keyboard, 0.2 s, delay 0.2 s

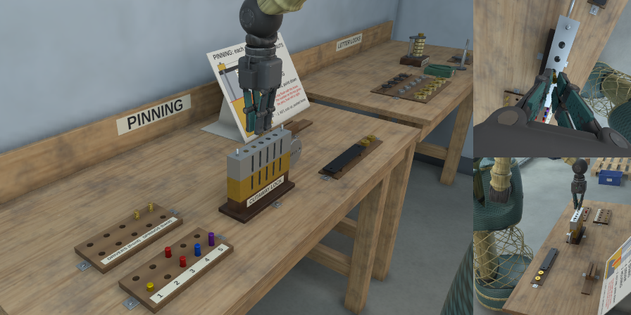R 47 359 855, 0 100 0, 77 0 -64, 11. Camera 564, 0 46 89, 100 1 0

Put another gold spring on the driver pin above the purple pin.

> x3
